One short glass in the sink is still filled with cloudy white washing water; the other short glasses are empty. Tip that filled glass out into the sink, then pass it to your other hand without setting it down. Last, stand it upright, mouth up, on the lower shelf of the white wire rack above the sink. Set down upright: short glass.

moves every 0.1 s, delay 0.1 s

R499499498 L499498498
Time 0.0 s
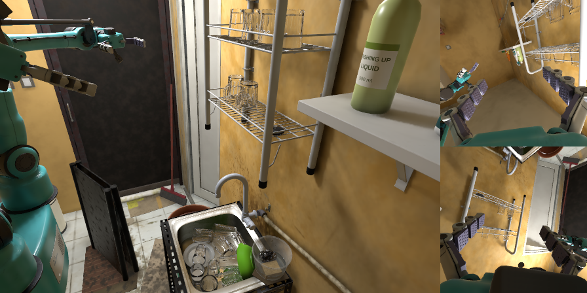C528 R426538378551550570419499559116e308550370 L417533494571507430571493571116e333526439

R499500498 L499500498
R499505498e500506500 L499504498e500506500
R499511498e500513500 L499511498e500513500
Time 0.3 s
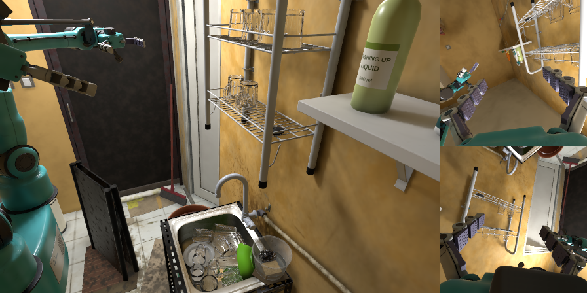C528 R426538378551550570419499559116e308550370 L417533494571507430571493571116e333526439

R499519498e500521500 L499519498e500521500
R499525498e500526500 L500525498e500526500
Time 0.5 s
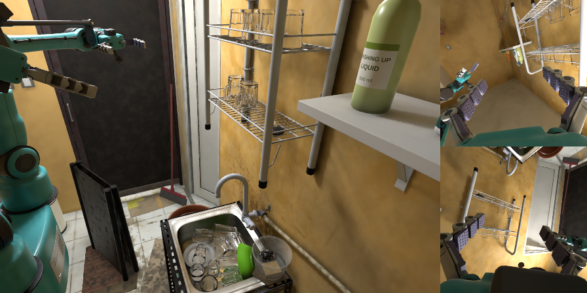C528 R426540378551550570419499559116e308553370 L417536494571507430571493571116e333529439

R499532498e498530501 L500531498e500528500
R499533498e498531501 L499532498e500528500
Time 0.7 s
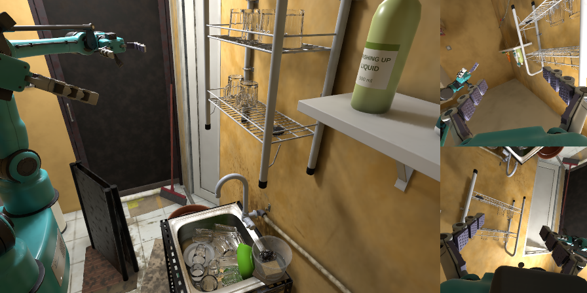C528 R426544378551550570419499559116e307558370 L417540494571507430571493571116e333533439

R499531498e499530501 L499530498e500528500
R499528498e500528500 L499528498e500528500
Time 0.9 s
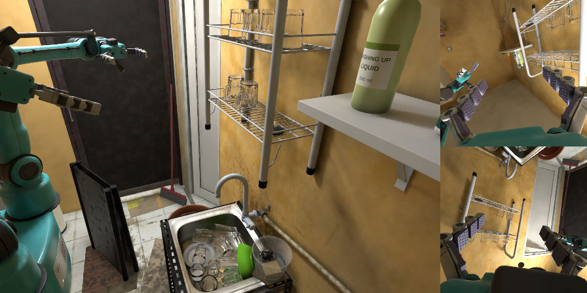C528 R426550378551550570419499559116e307563370 L417546494571507430571493571116e333538439

R499526498e500527500 L499525498e500528500
R500526498e500527499 L499525498e500528500
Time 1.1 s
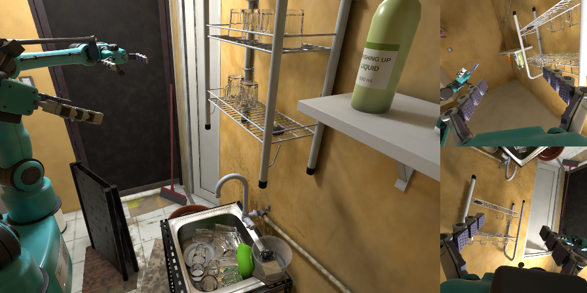C528 R426555378551550570419499559116e307567370 L417550494571507430571493571116e333542439

R500526498e500528500 L499526498e500528500
R500527498e500528500 L499527498e500529500
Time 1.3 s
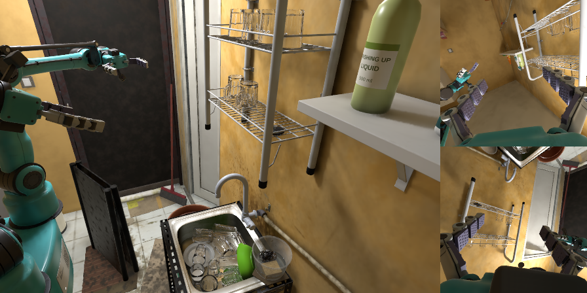C528 R426560378551550570419499559116e307572370 L417556494571507430571493571116e333546439

R499527498e500529500 L499527498e500529500
R499528498e500529501 L499527498e500529500
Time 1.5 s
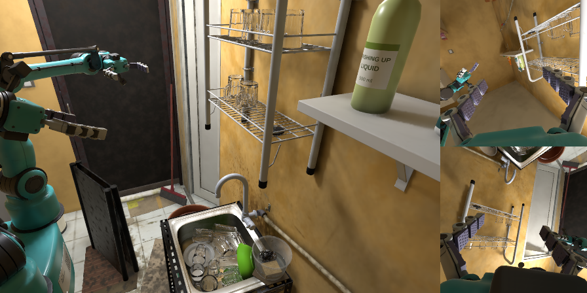C528 R426565378551550570419499559116e307576370 L417561494571507430571493571116e333551439

R499527498e500529500 L499526498e500529500
R499527498e500529500 L499526498e500529500
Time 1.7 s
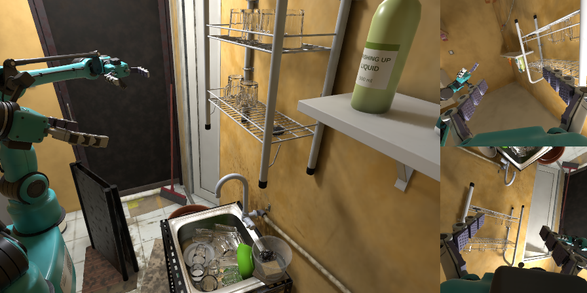C528 R426568378551550570419499559116e307581370 L417564494571507430571493571116e333556439

R499528498e500529500 L499527498e500529500
R499528498e500529500 L500527498e500528500
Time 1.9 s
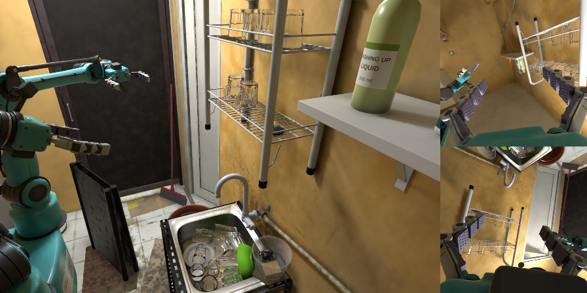C528 R426573378551550570419499559116e307585370 L417568494571507430571493571116e333560439

R499526498e500528500 L500526498e500528500
R499522498e502526499 L500521498e500528500
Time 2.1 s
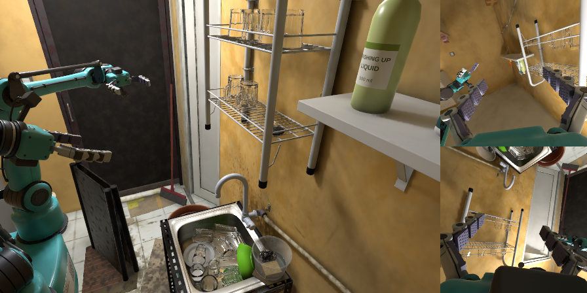C528 R426578378551550570419499559116e307590370 L417573494571507430571493571116e333565439

R499515498e503520499 L499515498e500523499
hold
